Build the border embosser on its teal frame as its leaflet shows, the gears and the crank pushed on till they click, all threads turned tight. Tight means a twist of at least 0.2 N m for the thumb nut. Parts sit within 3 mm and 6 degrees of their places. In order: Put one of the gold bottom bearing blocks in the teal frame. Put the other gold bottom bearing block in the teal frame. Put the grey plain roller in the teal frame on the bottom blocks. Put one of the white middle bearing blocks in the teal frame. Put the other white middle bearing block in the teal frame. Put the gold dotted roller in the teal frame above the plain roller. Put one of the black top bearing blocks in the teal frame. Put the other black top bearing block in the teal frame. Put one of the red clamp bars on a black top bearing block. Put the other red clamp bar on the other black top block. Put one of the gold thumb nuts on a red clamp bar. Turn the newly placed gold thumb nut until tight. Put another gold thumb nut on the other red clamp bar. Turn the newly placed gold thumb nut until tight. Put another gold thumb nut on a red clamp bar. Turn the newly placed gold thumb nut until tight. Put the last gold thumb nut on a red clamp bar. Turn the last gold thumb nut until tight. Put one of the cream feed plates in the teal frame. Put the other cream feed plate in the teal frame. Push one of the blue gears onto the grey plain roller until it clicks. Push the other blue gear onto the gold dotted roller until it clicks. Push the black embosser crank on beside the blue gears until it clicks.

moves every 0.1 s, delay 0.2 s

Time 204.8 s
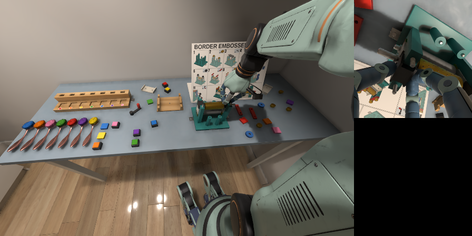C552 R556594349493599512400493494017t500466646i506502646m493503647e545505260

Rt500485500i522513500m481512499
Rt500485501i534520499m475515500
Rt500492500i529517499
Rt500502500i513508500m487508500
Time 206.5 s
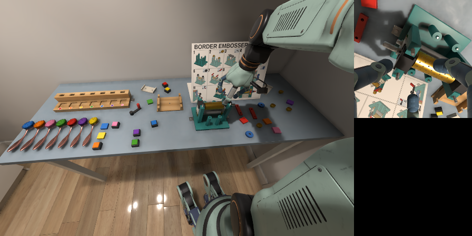C552 R556585349493599512400494493062t500461646i534520647m466519647e544504257

R500497500
hold
R500500500
hold
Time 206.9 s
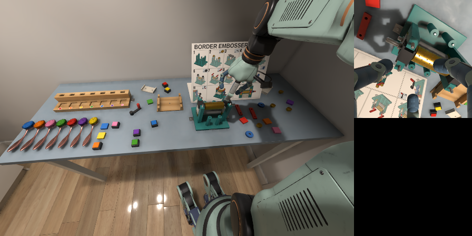C552 R556582349493599512400493494062t500461646i534520647m466519647e544504257

Rt500496501i504502501m496502501
Rt500483504i514508503m485509503
Rt500472503i527516502m472516502
Rt500463499i532518499m468519499
Ri525514497m476514497
Rt500484497
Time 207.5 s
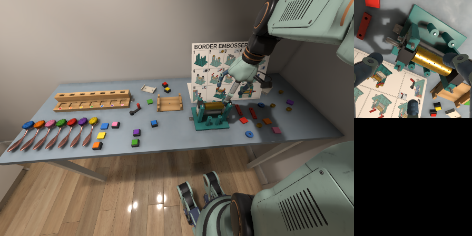C552 R556582349493599512400493494117t500434650i558533650m442533650e544504257

Rt500494498i505503498
hold
Rt500503500i497499500m502499500
R505495502t500515500i490494500m510494500
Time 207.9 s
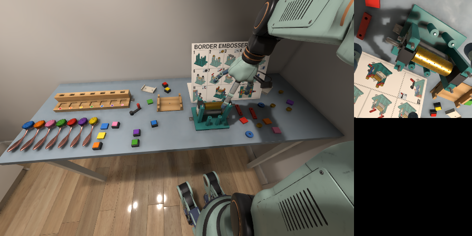C552 R556582349493599512400493494142t500418647i571541647m430541647e544504257

R512489505499501500500t500513500i490494500
R523490511497501499500t500510499i491495499m508495499
R532495515496501497500t500505499i491495499m508495499
R542499519495502497500t500504500i490495500m509495500
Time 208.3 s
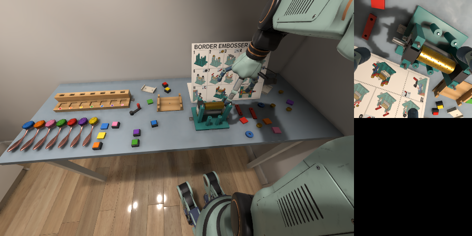C552 R563578352494599509400494495120t500432647i559534647m441534647e545505261

R549502522494503496500t500505500i489494500m510495500
R546517521494503496500t500506500i489494500m510494500
R535534516496502497500t500508500i490494500m510495500
R520545509498501498500t500508500i490494500m510494500
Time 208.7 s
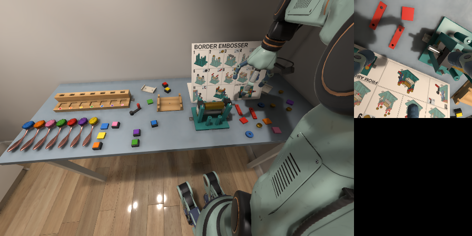C552 R580581360498600502400498499101t500438647i548528647m451529647e551509277

R508549503t500508500i490494495m510494497
R501544501t500508500i490494492m510494494
R499534500t500508500i489493487m510494490
R499524500t500510498i496497494m509495488
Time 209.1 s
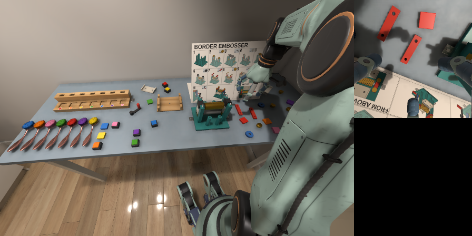C552 R586603362499600499400499499071t500449647i534519641m465520643e554513285

R500518500t500512493i496498494m504498494
R500511500t500512490m503498495
Rt500511488
Rt500507497i497498498m504498497
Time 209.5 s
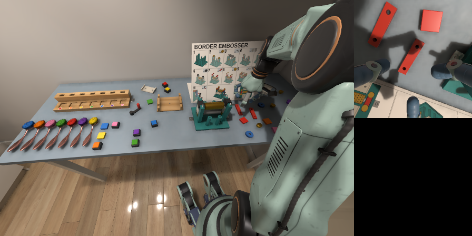C552 R586609362500600500400500500053t500462641i528516634m471517634e555514287

Rt500497504i500500499m500500499
Rt500499501m499500500
Rt500501496i501500500m500500501
Rt500504497i497498499m503498499
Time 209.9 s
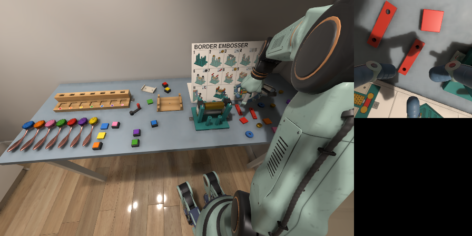C552 R586609362500600500400500500049t500465639i527516632m473516632e555514287

Rt500501497i500500501m500501500
Rm499501500
Rt500500499
Rt500500499i501501500
R500501500
R500508500
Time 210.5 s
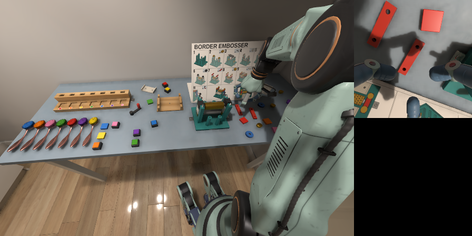C552 R586609362500600500400500500048t500468634i527516633m473516632e555514287

R500517499500499500500
R500523499
R501526499
R501524499500499500500
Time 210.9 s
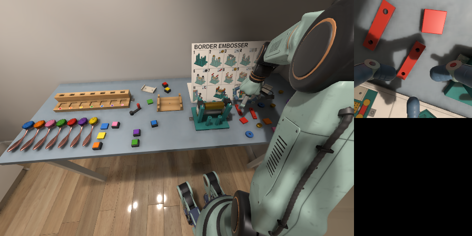C552 R586617362500600500400500499048t500468633i528516633m473516632e555515289

R500519500
R500514500
R500510500
R500508500
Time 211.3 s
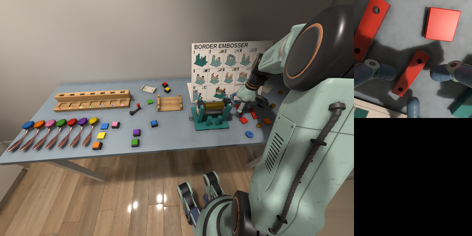C552 R586624361500600500400500498048t500468633i528516633m473516632e557517293

R500506500
R500503500
hold
Rt500505500i496497500m504497500
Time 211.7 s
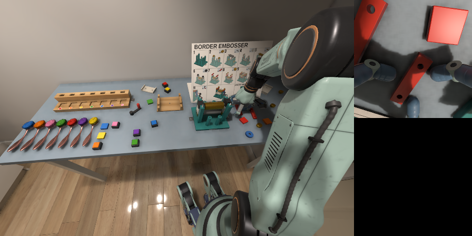C552 R586626362500600500400500498048t500468632i528516632m473516632e557517293

hold
hold
Rt500506501i496498501m504498501
Ri496498501m504498501
hold
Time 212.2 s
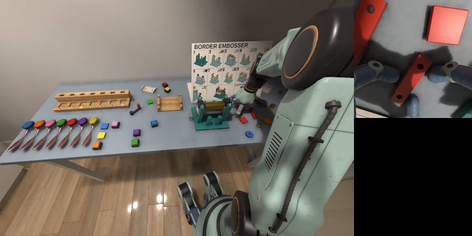C552 R586626362500600500400500498038t500473632i524513632m477513632e557517293

Rt500503500i496498500m504498500
Ri496498500m504498500
Rt500503500i496498500m504498500
Rt500498500i496498500m504498500
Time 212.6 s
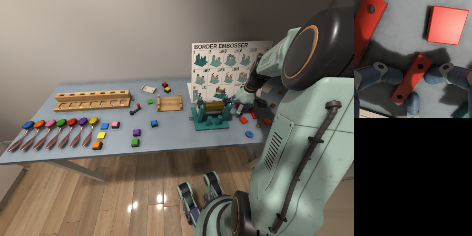C552 R586626362500600500400500498028t500478632i519511632m481511632e557517293

Ri496497500m499500500
Ri496497500
Ri496497500
Rt500502499i500499499m503498499
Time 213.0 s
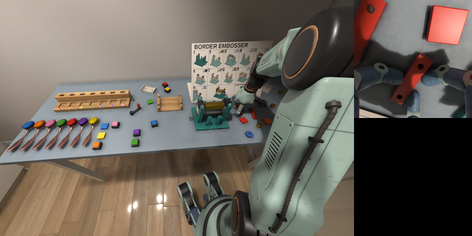C552 R586627362500600500400500498024t500477632i515509632m483510632e557517293

Rt500504499i499499498m506497498
hold
Rt500504499i498499499
R500499500i498498499m501497499
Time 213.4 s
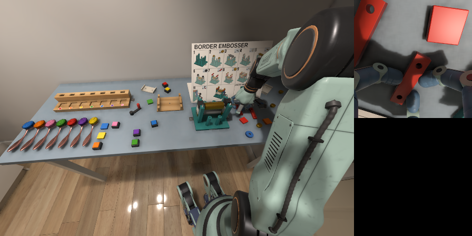C552 R586627362500600500400500498021t500478631i514509631m486509631e557517293

R500496500
R500494500t500504499i498497499
R500492500
R500490500
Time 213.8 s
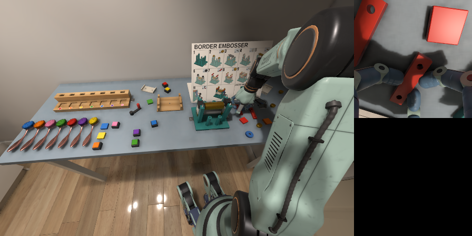C552 R586625361500600500400500498020t500478632i513509631m486509631e557517293

R500491500
R500495500
hold
hold
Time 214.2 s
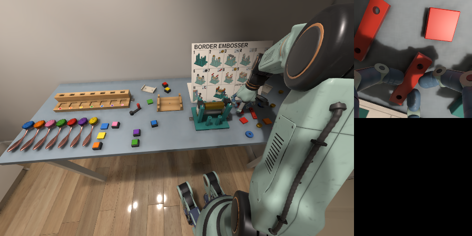C552 R586622361500600500400500498020t500478632i513509632m486509631e556516291

R500490500
R500480500
R500471499i499496498
R500464499
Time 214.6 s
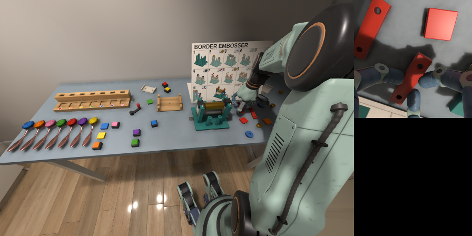C552 R586619361500600500400500498020t500478632i513509632m486509631e556515290

R500455500
R499450500
R495448499
R489451497t500504498i500496499m500497500
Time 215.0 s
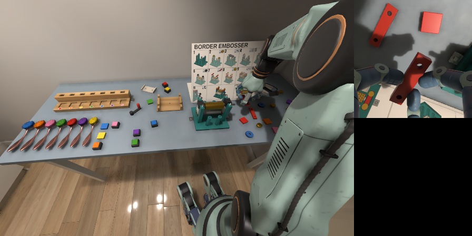C552 R586599361500600500400500498020t500478632i513509632m486509631e554512284

R475463493
R460476490499499500500
R452489489499498501500
R449497488499498501500
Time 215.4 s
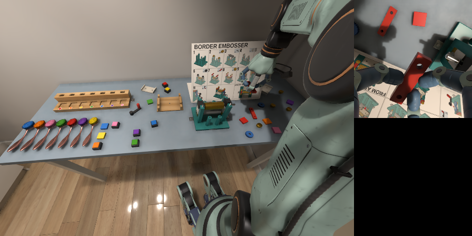C552 R576582359500600500400500497020t500478632i513508632m486509632e549509276

R449501488499498501500
R449501488
R449500488499499501500
R449501488499498501500
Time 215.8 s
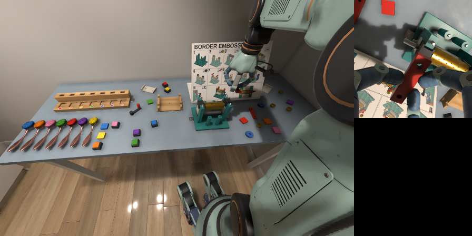C552 R553582354500600499400500495020t500478632i513508632m486509632e546506268

R451504488499498501500
R456507489499499502500
R467512492499499502500
R481517496
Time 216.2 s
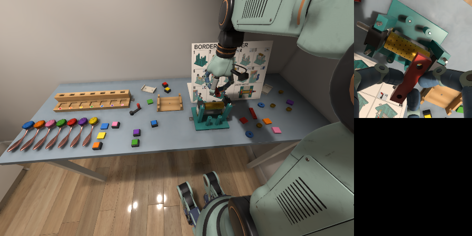C552 R534582349500600498400500492020t500478632i513508632m486509632e545506264

R491518499
R497515500
R500508500
R500503500
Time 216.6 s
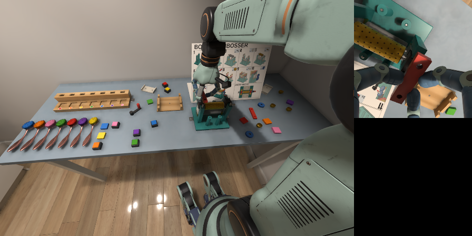C552 R527590347499600497400498492020t500478632i513508632m486509632e545506266

hold
hold
R499502499502501499500
R499504499504502498500
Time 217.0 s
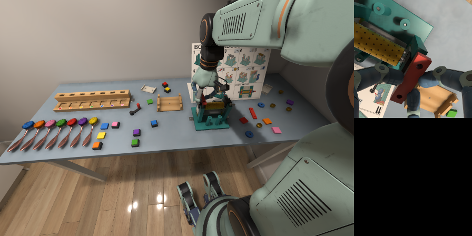C552 R527590347498600497400498492020t500478632i513508632m486509632e545506266

R499503499503501498500
hold
hold
hold
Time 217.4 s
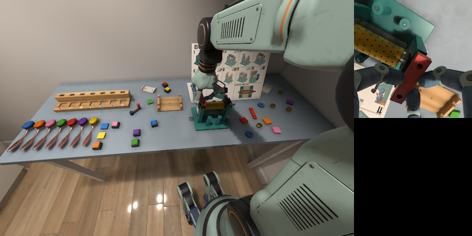C552 R526592347501600501400501493020t500478632i513508632m486509632e545506264

R500501500
R500502500
R500503500
R500503500
R500503500501500500500
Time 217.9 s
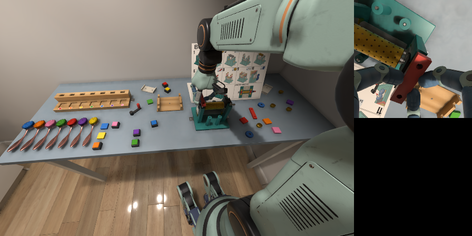C552 R526593347501600501400501493020t500478632i513508632m486509632e545506265

R500503500
hold
hold
hold
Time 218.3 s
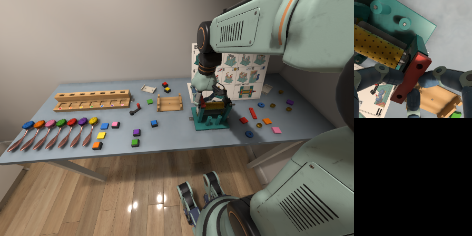C552 R526594347501600502400501493020t500478632i513508632m486509632e545506264

R500501500500500501500
R500503500
R501504500499500501500
R500504500499500501500
R500503500
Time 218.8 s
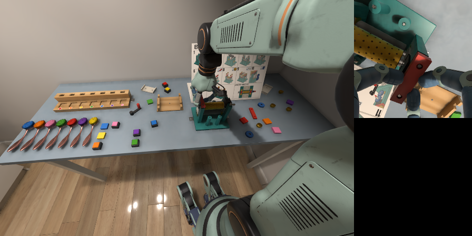C552 R526595347499600501400499493020t500478632i513508632m486509632e545506265

R500503500500500501500
hold
hold
Rt500503498i500497499
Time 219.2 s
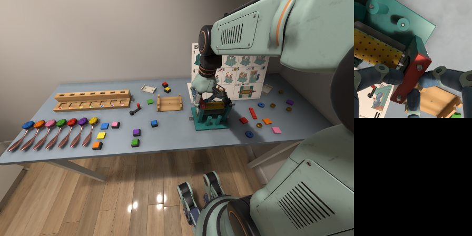C552 R526596347498600501400498493021t500478632i513509632m486509632e545506265

Rt500501500i500499500m500499500
Rt500499500i501501500m499501500
Rt500497500i503502500m497502500
Rt500495500i505503500m495503500
Rt500489501i513506500m487506500
Rt500494500i511505500m490505500
Ri508503501m493503501
R500498500t500499500i505502501m496502501
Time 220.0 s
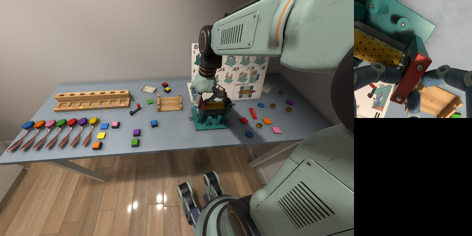C552 R526596347498600501400498493041t500469633i523514632m477514632e545506265

R500490500
R502480500
R509471500
R518468502m499500500
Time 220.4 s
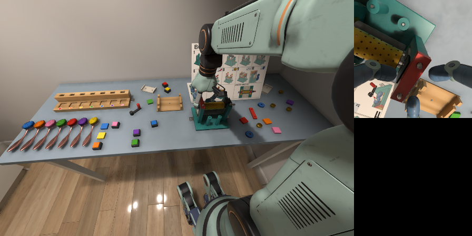C552 R526593347498600501400498493047t500468633i527515633m473516633e545506264

R534477504499501500500
R548488506499502500500
R556495506500502499500
R558499506500502499500
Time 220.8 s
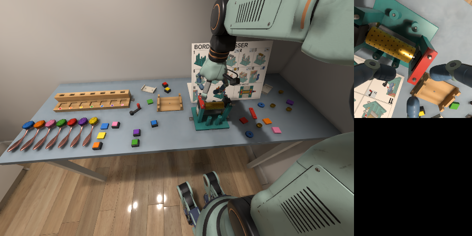C552 R537582348498600500400498494048t500468633i528516633m472516633e546505262

R557500507499502499500
R558501507499502499500
R559501507500502498500
R558501507500503498500
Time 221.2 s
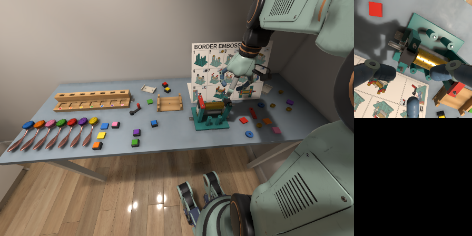C552 R562581351498600500400498497048t500468633i528516633m472516633e546506267

R558501507
R558504507500502498500
R553516506500502498500
R543529505500502499500
